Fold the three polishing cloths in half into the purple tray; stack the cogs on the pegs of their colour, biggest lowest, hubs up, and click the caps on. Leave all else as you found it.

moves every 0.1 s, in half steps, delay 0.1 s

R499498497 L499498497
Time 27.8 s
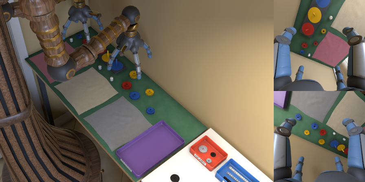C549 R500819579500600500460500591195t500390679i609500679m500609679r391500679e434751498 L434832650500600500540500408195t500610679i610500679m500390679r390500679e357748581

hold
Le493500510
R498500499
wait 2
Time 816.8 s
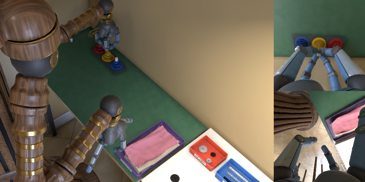C549 R481829462497600504583505445028t500476679i646500657m500524679r354500658e425767373 L468854643500600500400500508010t500514678i515499677m499484678r486501678e396781569

L498506499m501526483r528499481
L498506499
L498506499
L498506499
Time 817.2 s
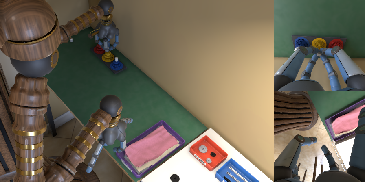C549 R481829462497600504583505445028t500476679i646500657m500524679r354500658e425767373 L468855643500600500400500508010t500514678i516499678m499484678r486501678e396781569

L498506499
L498506499
L498506499
L498506499
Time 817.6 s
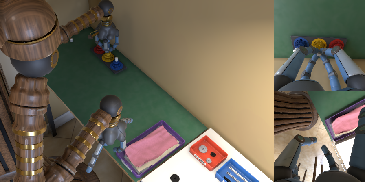C549 R481829462497600504583505445028t500476679i646500657m500524679r354500658e425767373 L468857643500600500400500508010t500514678i516499678m499484678r486500678e396781569

L498506499
L498506499
L498506499
Li474501483r528499480
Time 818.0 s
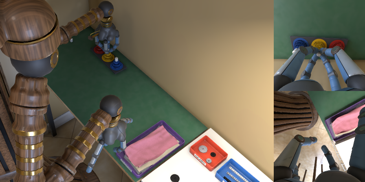C549 R481829462497600504583505445028t500476679i646500657m500524679r354500658e425767373 L468859643500600500400500508010t500514678i516499678m500484678r486500678e396781569

hold
hold
L498500499
L498504499
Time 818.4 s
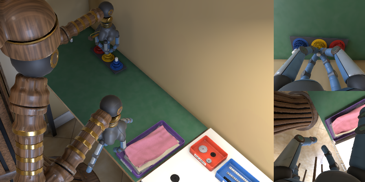C549 R481829462497600504583505445028t500476679i646500657m500524679r354500658e425767373 L468859643500600500400500508010t500514678i516500678m500484678r486500678e396781569

L498506499
L498508499
hold
L498510499
hold
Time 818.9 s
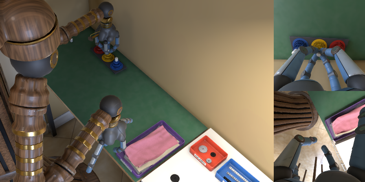C549 R481829462497600504583505445028t500476679i646500657m500524679r354500658e425767373 L468860643500600500400500508010t500514677i516500678m500484678r486500678e396781569

hold
L498510499
hold
hold
hold
L496512498
hold
L498510499
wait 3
L496508498
L496504498
L498502499i474502484
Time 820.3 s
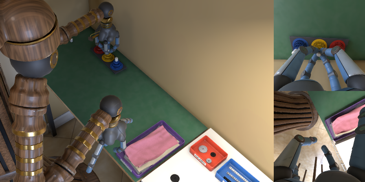C549 R481829462497600504583505445028t500476679i646500657m500524679r354500658e425767373 L468860643500600500400500508010t500514677i516500678m500484678r486500678e396781569

L498500499
L498496499
L496494498
hold
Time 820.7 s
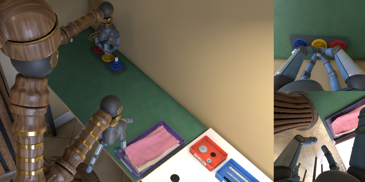C549 R481829462497600504583505445028t500476679i646500657m500524679r354500658e425767373 L468859643500600500400500508010t500514678i516500678m500484678r486500678e396781569

hold
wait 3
L498498499
hold
hold
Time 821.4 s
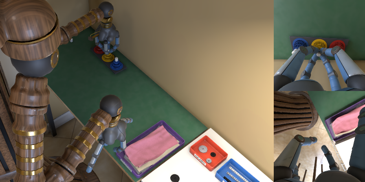C549 R481829462497600504583505445028t500476679i646500657m500524679r354500658e425767373 L468859643500600500400500508010t500514678i516500678m500484678r486500678e396781569

hold
L498498499
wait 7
Lt500486492i478501487m501522487r522499486
Lt500495497i491500495m500509495r509500495
L498496499t500501500i501500500m500499500r499500500
Lt500501500
Lt500501499i501500499m500499499r499500499
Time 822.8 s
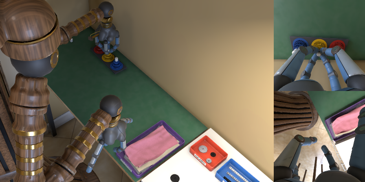C549 R481829462497600504583505445028t500476679i646500657m500524679r354500658e425767373 L468859643500600500400500508013t500516678i517500678m500483678r485500678e396781569

L498498499t500502499i501500499m500499499r499500499
Lt500505500i505500500m500495500r494500500
Lt500511500i512500500m500488500r487500500
Lt500516501i516500501m500484501r483500501
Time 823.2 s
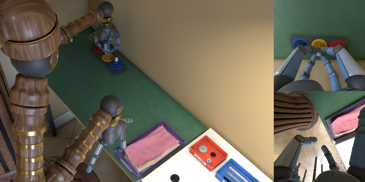C549 R481829462497600504583505445028t500476679i646500657m500524679r354500658e425767373 L468859643500600500400500508021t500520678i521500678m500479678r480500678e396781569

Lt500518501i518500501m500482501r481500501
Lt500518501i518500501m500482501r481500501
Lt500518500i518500500m500482500r481500500
Lt500518500i519500500m500481500r481500500
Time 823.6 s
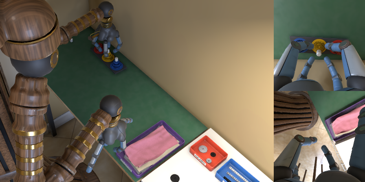C549 R481829462497600504583505445028t500476679i646500657m500524679r354500658e425767373 L468859643500600500400500508064t500543679i542500679m500458679r458500679e396781569

Lt500518500i519500500m500481500r482500500
Lt500517500i519500500m500481500r482500500
Lt500517500i518500500m500481500r482500500
Lt500517500i518500500m500481500r481500500
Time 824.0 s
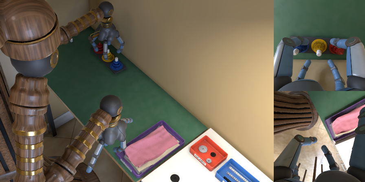C549 R481829462497600504583505445028t500476679i646500657m500524679r354500658e425767373 L468859643500600500400500508105t500563679i562500679m500438679r439500679e396781569

Lt500517500i517500500m500482500r482500500
Lm500489500
hold
hold
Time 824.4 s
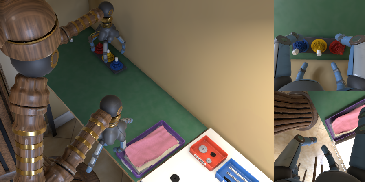C549 R481829462497600504583505445028t500476679i646500657m500524679r354500658e425767373 L468859643500600500400500508148t500584679i583500679m500416679r416500679e396781569

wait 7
L498498499
L498490499
L498482499
L496474498
L494468499
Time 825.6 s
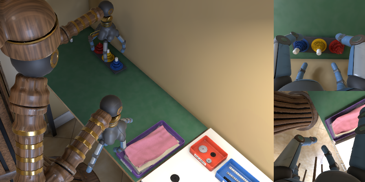C549 R481829462497600504583505445028t500476679i646500657m500524679r354500658e425767373 L468857643500600500400500508149t500585679i584500679m500416679r416500679e396781568

L488470501
L479478501
L470486503
L464492505
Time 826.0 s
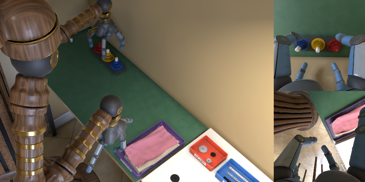C549 R481829462497600504583505445028t500476679i646500657m500524679r354500658e425767373 L466851644500600500400500508149t500585679i584500679m500416679r416500679e395782567

L461496503
L459498502
L460498505
L460498505
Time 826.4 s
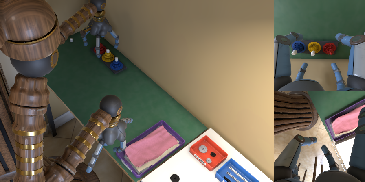C549 R481829462497600504583505445028t500476679i646500657m500524679r354500658e425767373 L458850645500600500400500508149t500585679i584500679m500416679r416500679e393783563

L458500504
L459498507
L461498508
L462502510
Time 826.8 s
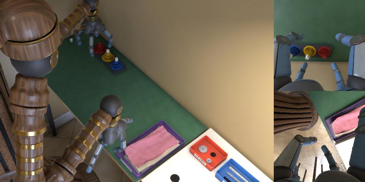C549 R481829462497600504583505445028t500476679i646500657m500524679r354500658e425767373 L450850646500600500400500508149t500585679i584500679m500416679r416500679e392783559

L461502512
L463502513
L463502513
L462502515
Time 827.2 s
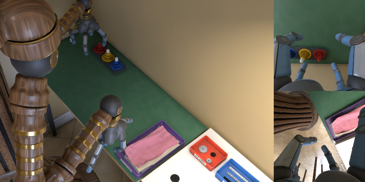C549 R481829462497600504583505445028t500476679i646500657m500524679r354500658e425767373 L441851648500600500400500508149t500585679i584500679m500416679r416500679e390784558

L462502515
L462502515
L462502515
L462502515
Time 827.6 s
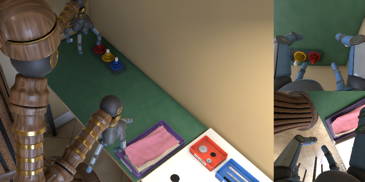C549 R481829462497600504583505445028t500476679i646500657m500524679r354500658e425767373 L432852652500600500400500508149t500585679i584500679m500416679r416500679e390784557

L463502513
L463502513
L462502515
L462502515
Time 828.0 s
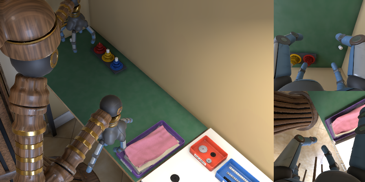C549 R481829462497600504583505445028t500476679i646500657m500524679r354500658e425767373 L425852655500600500400500508149t500585679i584500679m500416679r416500679e389784558

L463502513
L463502513
L463504513
L464506514
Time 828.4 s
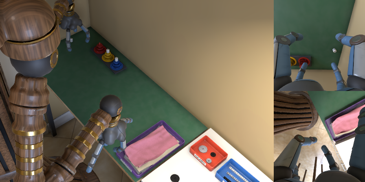C549 R481829462497600504583505445028t500476679i646500657m500524679r354500658e425767373 L416853659500600500400500508149t500585679i584500679m500416679r416500679e388783559

L465512512
L469518509
L475524506
L480528504
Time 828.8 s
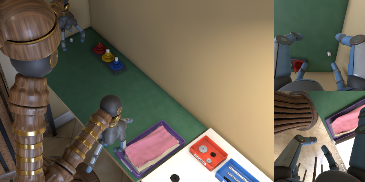C549 R481829462497600504583505445028t500476679i646500657m500524679r354500658e425767373 L408856662500600500400500508149t500585679i584500679m500416679r416500679e387783561

L486528502
L491526500
L496522500
L498514499
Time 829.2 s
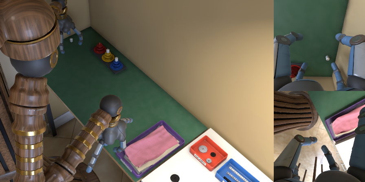C549 R481829462497600504583505445028t500476679i646500657m500524679r354500658e425767373 L405863663500600500400500508149t500585679i584500679m500416679r416500679e386783562

L501506498
hold
hold
L498498499
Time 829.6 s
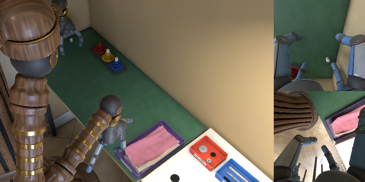C549 R481829462497600504583505445028t500476679i646500657m500524679r354500658e425767373 L405865663500600500400500508149t500585679i584500679m500416679r416500679e386783562

hold
L497502501
L497504501
L496506503
L496508503
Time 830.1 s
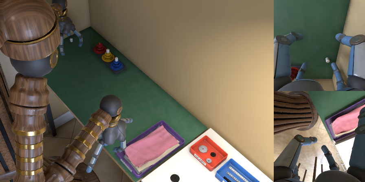C549 R481829462497600504583505445028t500476679i646500657m500524679r354500658e425767373 L405866664500600500400500508149t500585679i584500679m500416679r416500679e386783562

L497510501
L498510499
L499508497
L499508497
